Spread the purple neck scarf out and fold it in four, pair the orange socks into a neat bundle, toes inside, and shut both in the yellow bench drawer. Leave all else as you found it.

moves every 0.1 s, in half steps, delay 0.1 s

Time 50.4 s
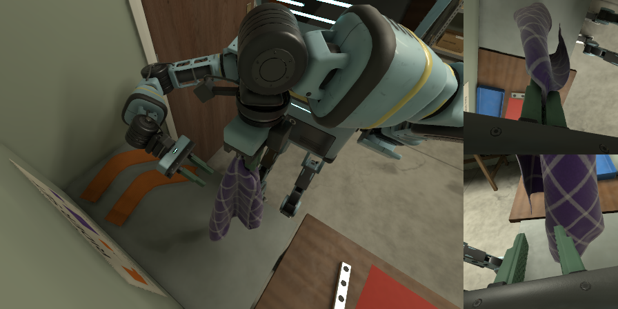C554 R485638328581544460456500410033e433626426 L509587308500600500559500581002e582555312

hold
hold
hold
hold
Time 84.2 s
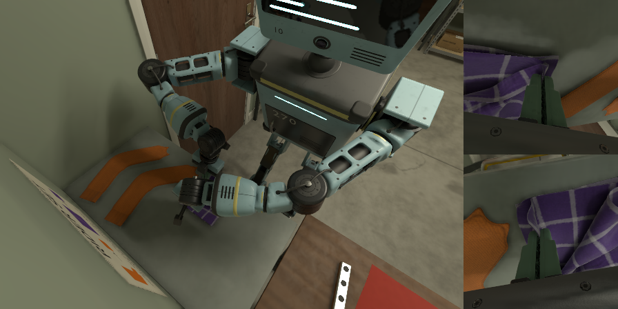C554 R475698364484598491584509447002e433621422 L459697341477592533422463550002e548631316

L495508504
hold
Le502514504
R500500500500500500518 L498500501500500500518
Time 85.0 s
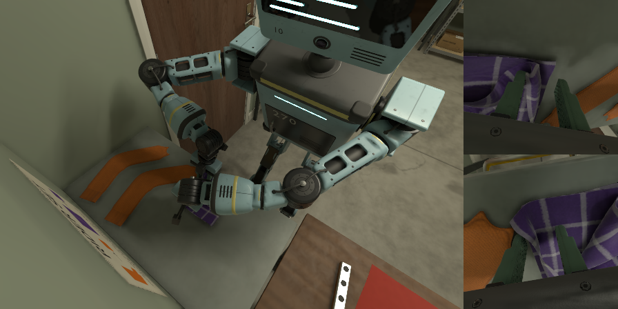C554 R473700365483598492584510447036e432622424 L457699342475591533422461550036e546636321

R459470526518502529500 L459472526518500529500
R481436511509502514500 L482436509509500514504
R504430498504502503500 L515426486501508506500
R519446489500506496500 L548444466493516503500
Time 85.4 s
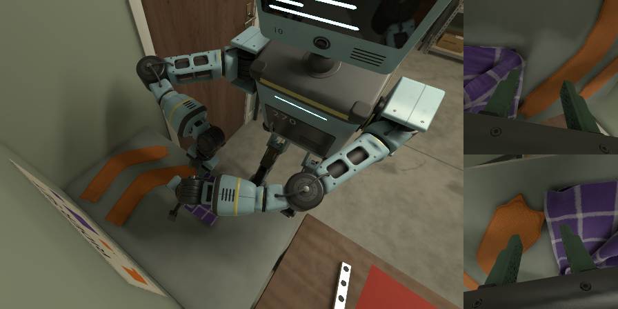C554 R466691369468595502581528448047e432618421 L451689346462582542431444546051e548637319

R530468479497510493500e506482475 L572464443488524503500
R537482476497512493497 L588474429487530504500
R541490474496512491500 L595480426487532504500
R541494474496512491497 L596482427487534504500
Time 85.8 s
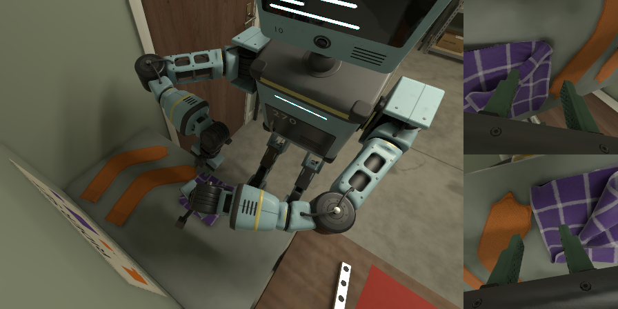C554 R473685365473596502578523442044e433614417 L467681333466585541443447563051e560632302

R537494471496512491500 L597482425487534504500
R534494470497512490500 L597482425484534503500
R534494468497512490500 L595482430482538504500
R533496467496512491500 L591480436480542505500
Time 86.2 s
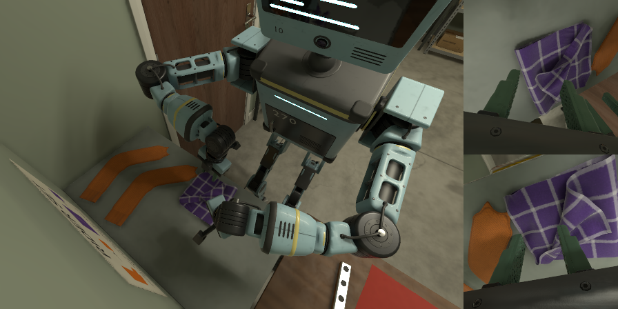C554 R481683358480598502574517434041e435615409 L488677317472588538463454581051e577629288

R527500465496512491500 L587480445478548506500
R524502462496510491500 L583480451477552507503
R523502460496510491500 L582480454475554508500
R522504458496510491500 L582478454475556508500
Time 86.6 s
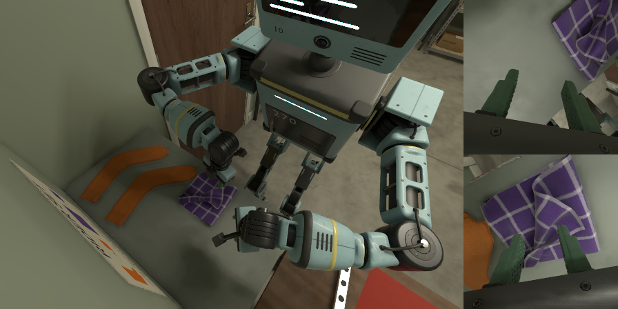C554 R487683350486599500568510428041e438617403 L507672305479593530498469595054e593625281

R519506457496512491500 L582478454475556508500
R519504457496512491500e514502473 L579478453475554508500
R519504457497510493500 L579478453475554508500
R518504458495510494500 L578478454475554508500
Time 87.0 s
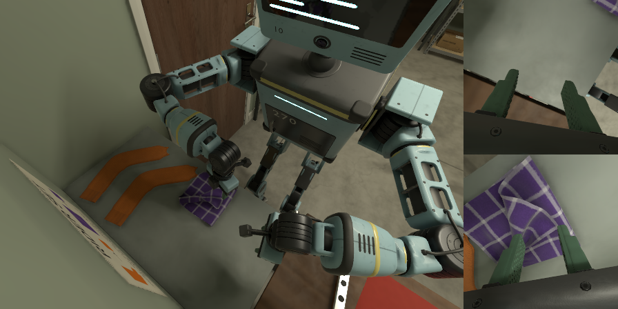C554 R492684341493600499562503422041e441618397 L524667295483597519539489591054e608621278

R514504469496508495500 L554484470483538506500
L522494490
R499500498499500498500
hold
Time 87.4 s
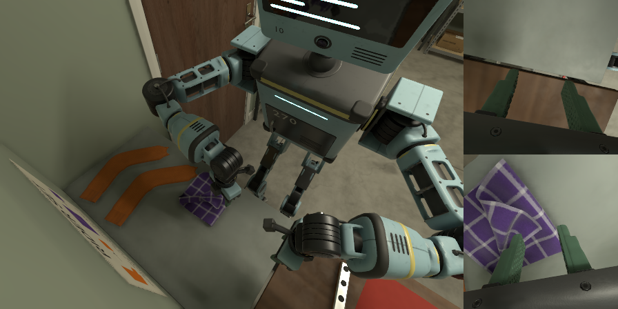C554 R494685336495600497559500419041e443619392 L534665289483598512559500581054e620618277

hold
hold
R489518505501512497500
R477534509505526496503
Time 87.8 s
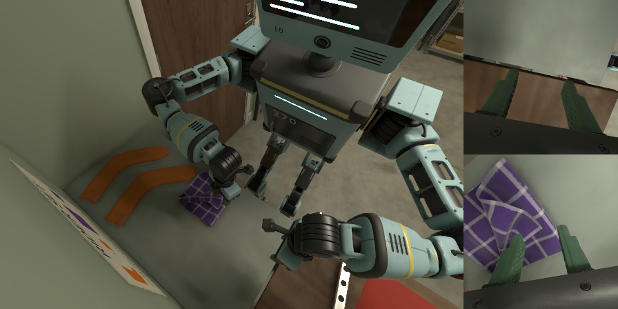C554 R494685336496600497558500419041e443619393 L534665289483598512559500581054e619618277

R473540509504530494500
R475536508502528495500
R486522507501516497500
hold
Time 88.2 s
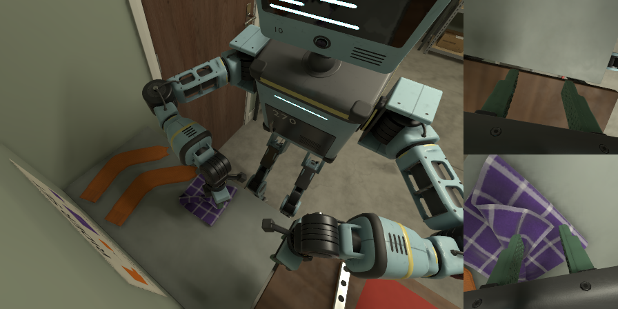C554 R489693338500600500540500408044e441624397 L533665289483598512558500581054e619618277

R500500500
hold
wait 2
R497504499504528498500
R495508498506556499497
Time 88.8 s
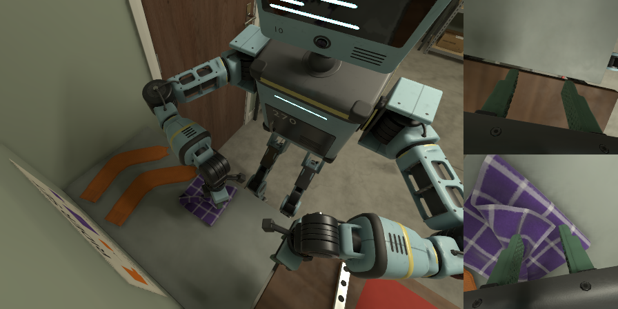C554 R488693338500600499539500408044e441625398 L534665289483598512558500581054e619618277

R492512497506566499500
R492512497504566500500
R493512499504566500500
R492512497504562500497
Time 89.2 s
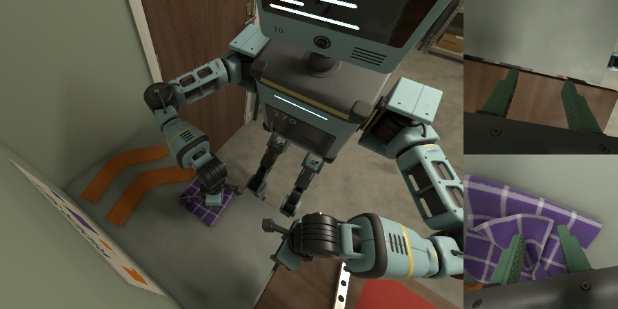C554 R487696337501600504494504400041e442628397 L534665289483598512558500581054e619618277

R495516498504550500500e503506496
R497518499503532501500
R499520498503514501500
R500522500500504500500
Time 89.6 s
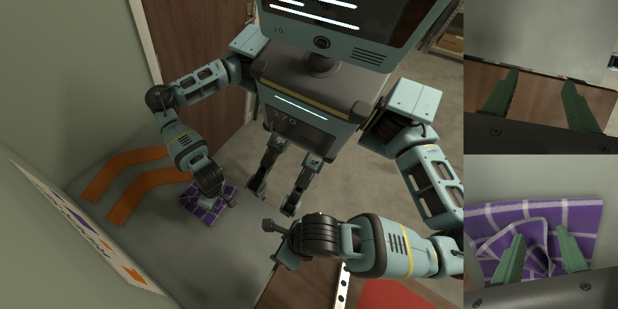C554 R486699337503600506458507410038e442630397 L534665289483598512558500581054e619619277

R500514500
hold
hold
R503500505502500499490
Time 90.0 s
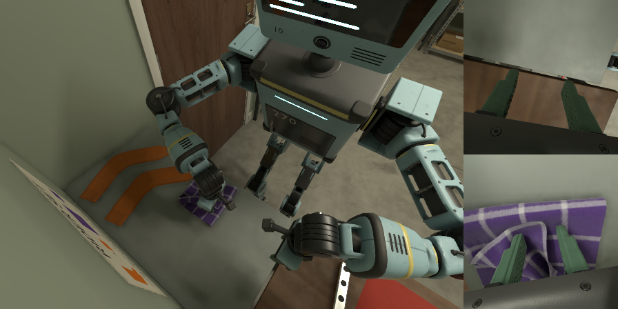C554 R486702337503600506456507410038e443631397 L534665289483598512558500581054e619619277

R505500511504500498490
R506500513505500497490
R505500511505500497472
R505500511504500498500
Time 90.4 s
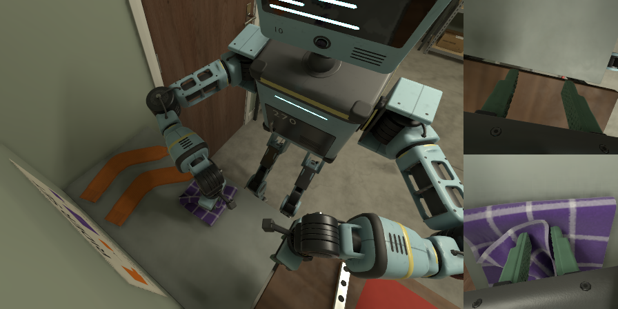C554 R487702339504600509456510411019e442631397 L534665289483598512558500581054e619619277

R505500511504500498500
hold
R499498503500496500500
R495482509495480503500
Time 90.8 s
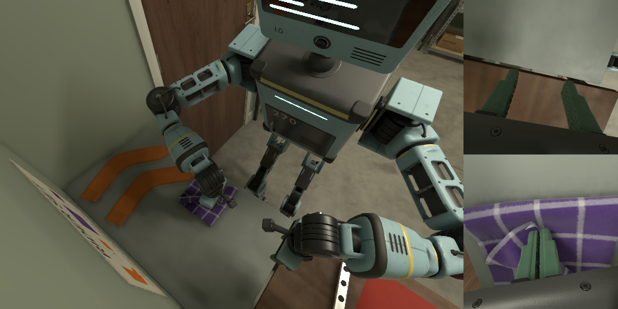C554 R488702341505599511457512411002e442632398 L534665289483598512558500581054e619619277

R493464517488464503500
R491456522484456503500
R490458520485458505500
R494476512493474503500
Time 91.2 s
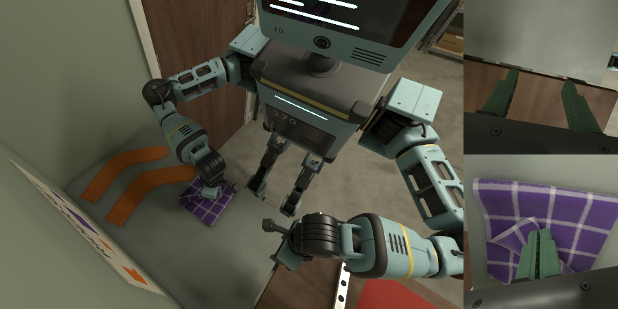C554 R486694344501600502482502402002e439628403 L534665289483598512558500581054e619619277

R499492503498490501500
hold
hold
hold
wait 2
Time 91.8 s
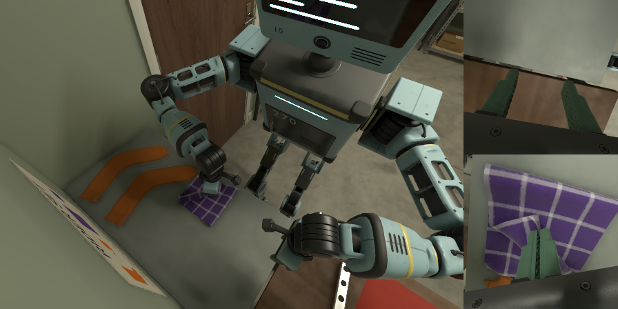C554 R486692345500600500490500401002e438626405 L534665289483598512558500581054e619619277

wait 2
R491498518502474504500
R482494535503450507500
R478492542504442509500
R478494542504440509500e489478528
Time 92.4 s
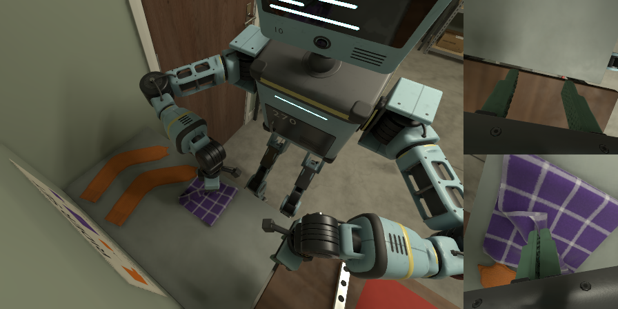C554 R483691350496600501514501401002e437624408 L534665289483598512558500581054e619619277

R477504544504440509500e489482532
R476512547504442509500e488490539
R476522551504450509500e489498543
R477528549503458507500
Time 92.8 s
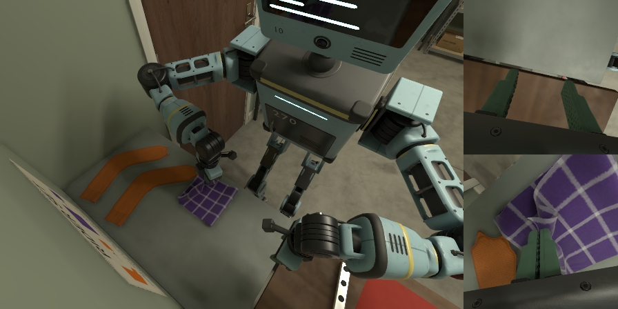C554 R478693360489599500555506417002e434621415 L534665289483598512558500581054e619619277

R480536541502476504500
R484540532501492502513
R491526518
R496508506500500500521
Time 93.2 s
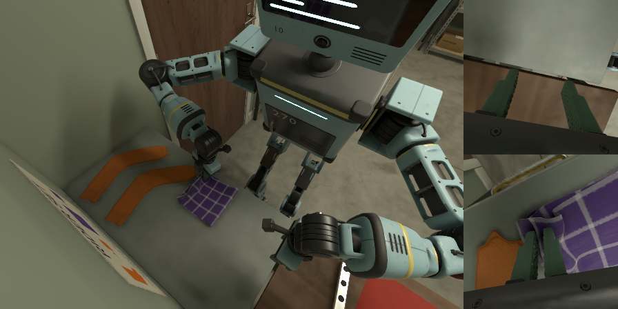C554 R474700368486599500567509426015e433623424 L533665289483598512558500581054e619618277

R497500504
R495498509504500503503
R481494529519500513500
R469482546533500522511
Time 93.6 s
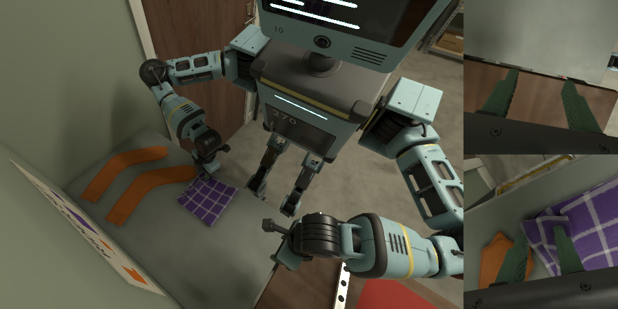C554 R473700371484599502567512427032e433623425 L534665289483598512558500581054e619618277

R476452534524500517500
R489426514508504507504
R485438514498526505500
R475464521494546505503e496478533 L500500500
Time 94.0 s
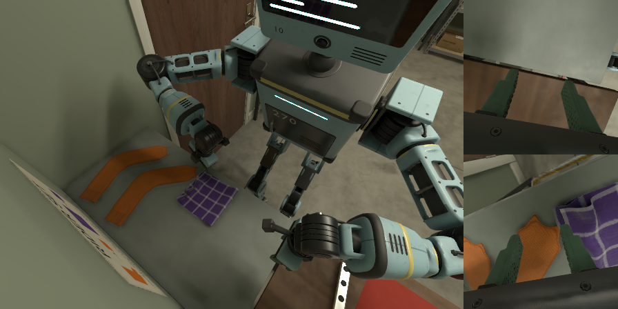C554 R468689377475595516562528427047e432618424 L534665289483598512558500581054e619618277

R466482525492558506500
R461490525491562509504
R462494527489562510500
R463494529489562510503
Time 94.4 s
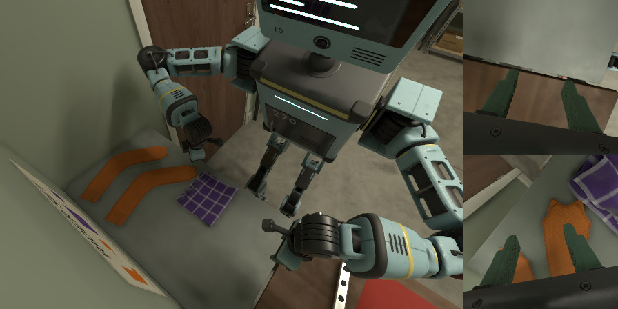C554 R461685382477595520523525406054e431616433 L534665289483598512558500581054e619619277

R463494529489562510500
R462496527489562510503
R459498526491562509500
R458498527491562509500
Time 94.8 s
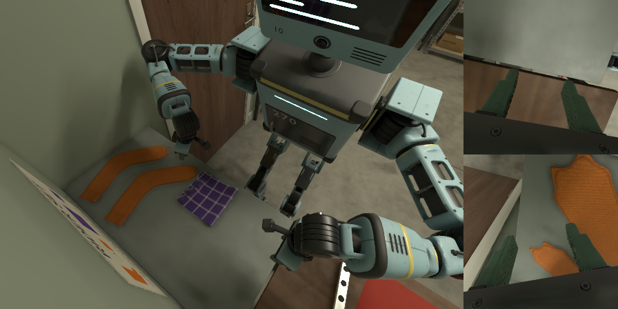C554 R452684388481596522475517405060e432616444 L534665289483598512558500581054e619618277

R455500526489562510500e507494548
R450502526489560510504e509494547
R447504528489560510500e511498546
R444508527489562510500e512502543
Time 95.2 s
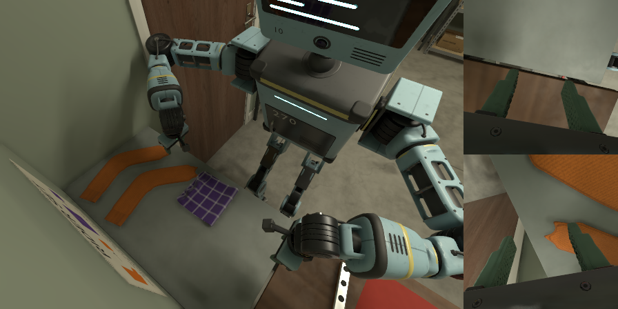C554 R442684394485596523433507426064e434616455 L534665289483598512558500581054e619619277

R444510527491562509500e511502541
R444508527490562507504e511498532
R444508527489562510500
R446506526489558510500
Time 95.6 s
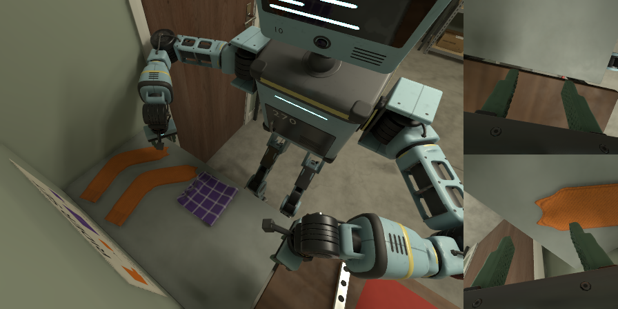C554 R429686400490597521406498465068e436616463 L534665289483598512558500581054e619619277

R468504516494534505500 L500500500
hold
R499500498
hold
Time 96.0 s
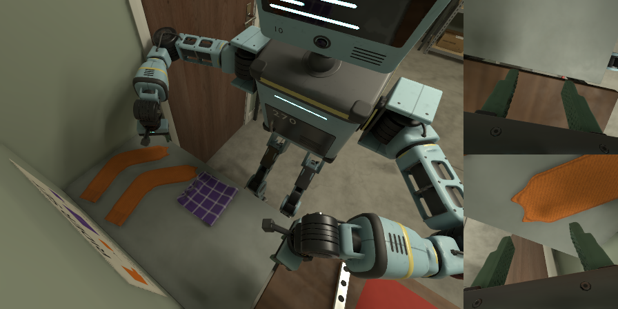C554 R424687403491598519401493486068e438616467 L534665289483598512558500581054e619618277

R500506500
R503534496
R506564495
R506570495
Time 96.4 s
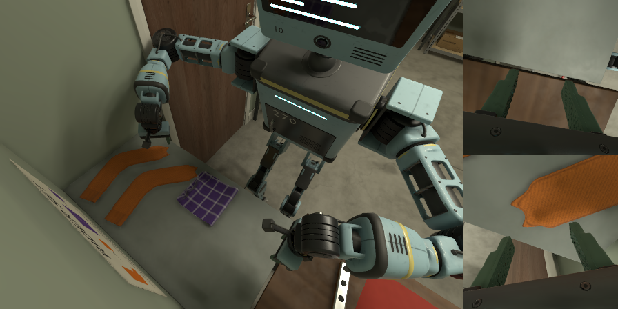C554 R424692402491598519401493486068e437616466 L534665289483598512558500581054e619618277

R505558496
R503540496
R500526500498502501478
R493514499499500503500
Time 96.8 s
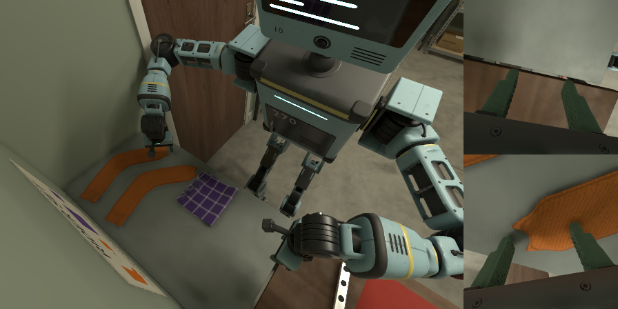C554 R425704401491598520401493486068e436619462 L534665289483598512558500581054e619618277

R486508498500500504460
R477508498499500507471
R472508498498500510490
R473506500498502510490
